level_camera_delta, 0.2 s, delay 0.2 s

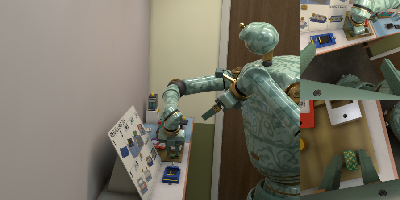R 110 565 1435, 8 92 39, 98 0 -19, 29. L 229 281 1136, -40 60 69, 65 -34 68, 110. Camera 1307, 0 22 98, 100 -2 0

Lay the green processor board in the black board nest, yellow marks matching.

R501501501500501500487 L500500500
